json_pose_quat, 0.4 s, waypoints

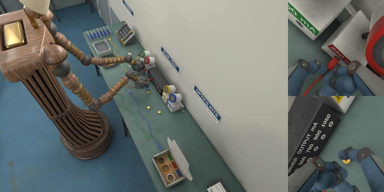R 747 -218 87, 58 -15 -80, -77 20 -60, 0, tips 0 18 152, 20 0 179, 0 -24 110, -20 0 179. L 823 48 55, 58 1 -82, 82 1 58, 0, tips 0 -19 151, 15 -25 173, 0 24 109, -7 -23 171. Base. Camera 187 -1378 1688, 24 54 -80, 91 -42 -2
{"right": {"position": [0.747, -0.218, 0.087], "rotation": [0.195, -0.581, 0.750, -0.249], "gripper": 0.000, "thumb": [0.000, 0.018, 0.152], "index": [0.020, 0.000, 0.179], "middle": [0.000, -0.024, 0.110], "ring": [-0.020, 0.000, 0.179]}, "left": {"position": [0.823, 0.048, 0.055], "rotation": [0.211, 0.668, 0.680, 0.217], "gripper": 0.000, "thumb": [0.000, -0.019, 0.151], "index": [0.015, -0.025, 0.173], "middle": [0.000, 0.024, 0.109], "ring": [-0.007, -0.023, 0.171]}, "base": [0.000, 0.000, 0.000]}

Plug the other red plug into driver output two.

{"right": {"position": [0.749, -0.218, 0.086], "rotation": [0.194, -0.581, 0.750, -0.248], "thumb": [0.000, 0.024, 0.144], "middle": [0.000, -0.026, 0.113]}, "left": {"position": [0.844, 0.050, 0.056], "rotation": [0.224, 0.665, 0.675, 0.227], "thumb": [0.000, -0.024, 0.144], "index": [0.001, -0.002, 0.169], "middle": [0.000, 0.026, 0.113], "ring": [0.005, -0.005, 0.166]}}
